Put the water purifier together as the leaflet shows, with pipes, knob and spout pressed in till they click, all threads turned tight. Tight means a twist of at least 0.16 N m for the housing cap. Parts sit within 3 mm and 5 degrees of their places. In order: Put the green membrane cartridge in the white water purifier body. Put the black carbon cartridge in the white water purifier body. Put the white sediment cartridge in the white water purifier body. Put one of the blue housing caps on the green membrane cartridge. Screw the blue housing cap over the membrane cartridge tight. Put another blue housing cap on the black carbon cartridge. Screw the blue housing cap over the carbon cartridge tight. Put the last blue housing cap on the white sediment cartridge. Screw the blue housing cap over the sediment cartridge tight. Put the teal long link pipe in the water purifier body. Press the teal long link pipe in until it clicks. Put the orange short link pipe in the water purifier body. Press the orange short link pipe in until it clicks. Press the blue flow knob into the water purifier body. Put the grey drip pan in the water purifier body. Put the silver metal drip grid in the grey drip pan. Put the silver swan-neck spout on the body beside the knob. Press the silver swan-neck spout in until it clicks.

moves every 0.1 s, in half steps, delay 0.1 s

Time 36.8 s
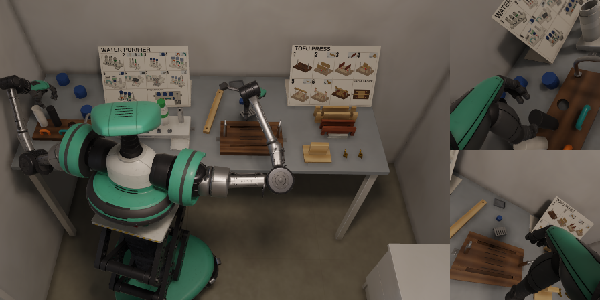C554 R529803528500600500528500596096t515488623i521606624m504606625r487607622l472604602e551793434 L308834564500600500449500414046t515484624i524422625m506423625r490460566l478461560e314839483

hold
hold
L490522499e496500484
L482542499e495502469
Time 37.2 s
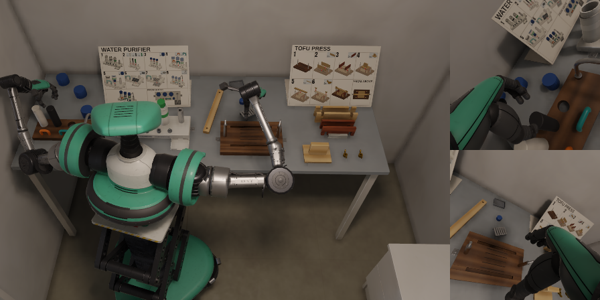C554 R529803528500600500528500596096t515488623i521606624m504606625r487607622l472604602e551793434 L309834564500600500449500414046t515484624i524422625m506423625r490460566l478461560e313839484

L484552497e501508471
L492546500e506514481
L498540499
L500532500
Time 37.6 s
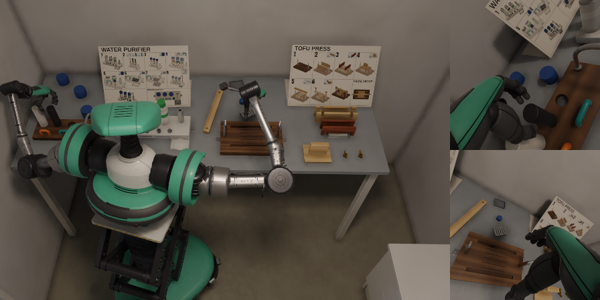C554 R529803528500600500528500596096t515488623i521606624m504606625r487607622l472604602e551793434 L306844564500600500449500414046t515484624i524422625m506423625r490460566l478461560e313840479

L500516500
hold
hold
hold
hold
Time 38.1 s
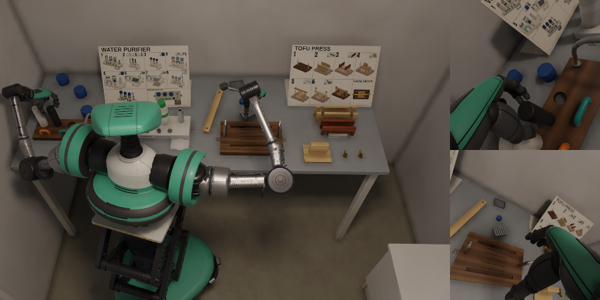C554 R529803528500600500528500596096t515488623i521606624m504606625r487607622l472604602e551793434 L306847564500600500449500414046t515484624i524422625m506423625r490460566l478461560e314842477

hold
L500498500
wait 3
Lt500495500i500505500m500505500
hold
Lt500495500i500506500m500505500
Lt500496500i500506500m500505500
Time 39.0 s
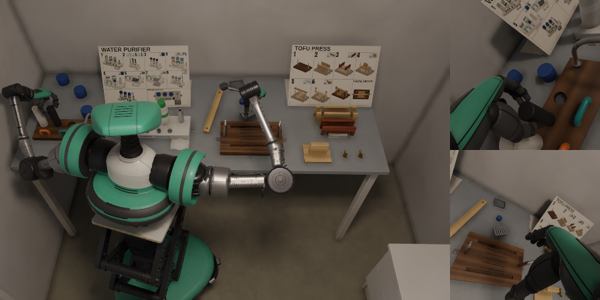C554 R529803528500600500528500596096t515488623i521606624m504606625r487607622l472604602e551793434 L306847564500600500449500414038t515480625i524427625m506427625r490460566l478461560e314842477

Lt500496500i500506500m500505500
Lt500496500i500506500m500505500
Lt500500499i499501500m500505500
Lt500494499i499503499m500502499
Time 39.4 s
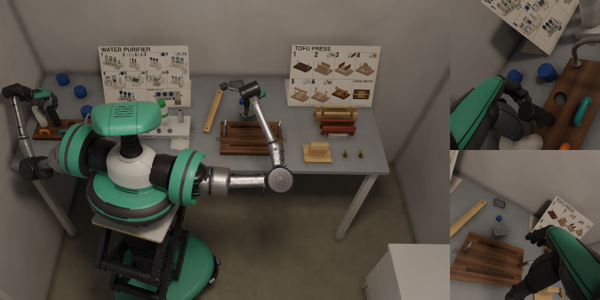C554 R529803528500600500528500596096t515488623i521606624m504606625r487607622l472604602e551793434 L306847564500600500449500414031t515478625i524432626m506432626r490460566l478461560e314842477

Lt501483496i499508498m500506498r500499498l501499498
Lt502473492i499513496m500510495r500500497
L500480500l501499497
L500444500500502500500i498514496m499511496r500500497
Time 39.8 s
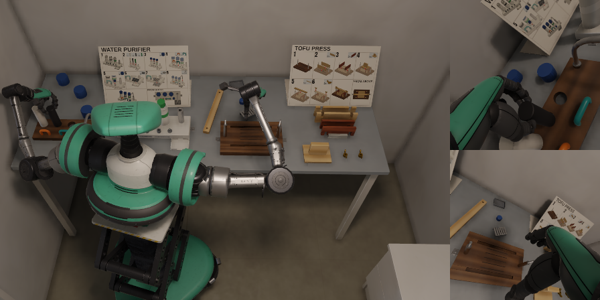C554 R529803528500600500528500596096t515488623i521606624m504606625r487607622l472604602e551793434 L306847564500600500449500414028t515476624i525432625m506433625r490460564l479460558e314842477

L506404500500508500500t503475492m499512495r500500497l501500498e471450527
L516378501500516500500t503473492i497515496m499513495l500500498e458422529
L535372500500524500500t503472491r500500497l500500498e458414533
L560378502500528500500l500500498
